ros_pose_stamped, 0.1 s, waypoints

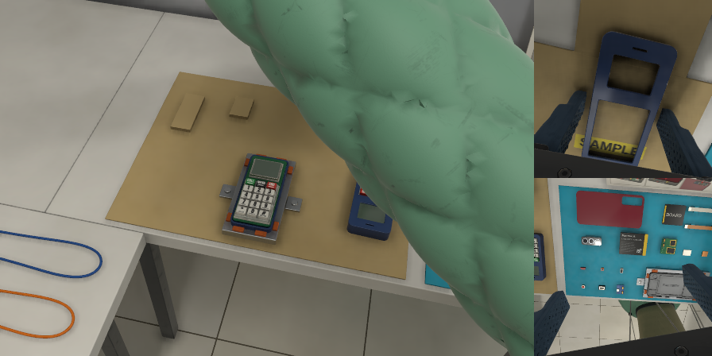R 593 81 1110, 0 0 -100, 0 -100 0, 110. L 757 306 818, 0 0 -100, -29 -96 0, 69. Base. Camera 98 547 1458, 64 -7 -77, -8 -100 2
right_pose: {position: {x: 0.5930, y: 0.0815, z: 1.1097}, orientation: {x: 1.000, y: 0.000, z: -0.001, w: 0.001}}
right_gripper: {position: 0.1100}
left_pose: {position: {x: 0.7568, y: 0.3059, z: 0.8183}, orientation: {x: 0.989, y: -0.148, z: -0.001, w: 0.000}}
left_gripper: {position: 0.0694}
base: {forward: 0.0000, left: 0.0000, turn_left: 0.000}

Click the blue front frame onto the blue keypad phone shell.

right_pose: {position: {x: 0.5929, y: 0.0813, z: 1.1098}, orientation: {x: 1.000, y: 0.000, z: 0.000, w: 0.001}}
left_pose: {position: {x: 0.7569, y: 0.3062, z: 0.8192}, orientation: {x: 0.989, y: -0.150, z: 0.000, w: 0.002}}
